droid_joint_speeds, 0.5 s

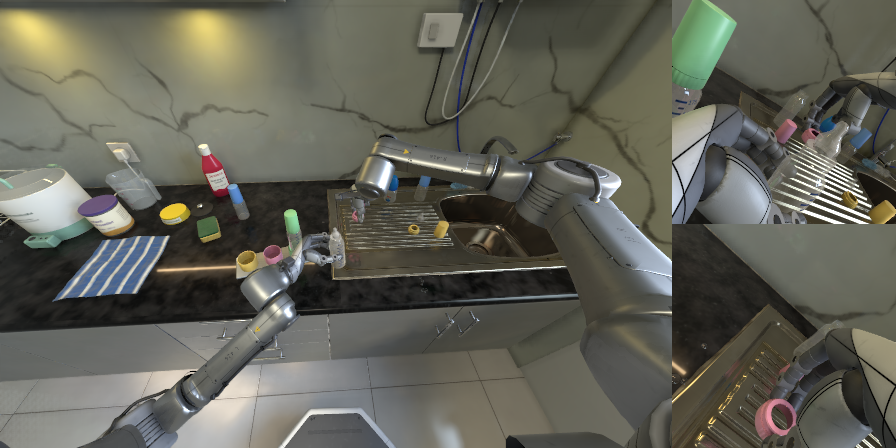R joints 74 44 -70 92 -129 72 -119, 681 -90 972, 0 -7 -100, 100 9 -1, 30, tips 15 27 134, 26 73 135, 7 72 135, -11 45 63. L joints 8 22 -41 121 2 -36 99, 550 -15 956, 19 -93 -31, -98 -20 0, 33, tips 15 -26 133, 25 -75 135, 7 -77 135, -11 -75 131. Torso joints 765. Camera 137 -2 1467, 71 -2 -70, -3 -100 0

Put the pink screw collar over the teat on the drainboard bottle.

[0.22, 0.13, 0.05, 0.37, 0.49, -0.12, -0.82, 0.86, -0.002, 0.000, -0.001, 0.000, 0.000, 0.000, 0.000, 0.000, 0.000, 0.000, 0.003, -0.005, 0.00, 0.00, 0.00, 0.00, 0.00, 0.00, 0.00, 0.82, 0.000, 0.000, 0.000, 0.000, 0.000, 0.000, 0.000, 0.000, 0.000, 0.000, 0.000, 0.000, 0.000]
